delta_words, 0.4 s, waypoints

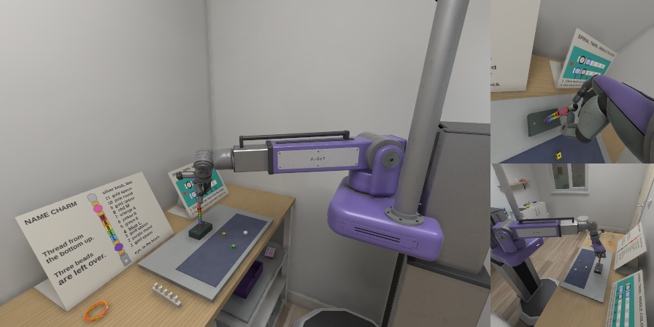R -187 428 852, 1 100 -1, -32 1 95, 7, tips 17 29 104, 18 66 105, 7 36 86, -9 32 78, -18 32 69. Camera 1398, 0 30 95, 100 0 0

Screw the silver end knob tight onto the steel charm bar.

R left 1 up 1 away 2 ccw 53 tipleft 1 close 1t500500500i500500500m500500500r500500500l500500502
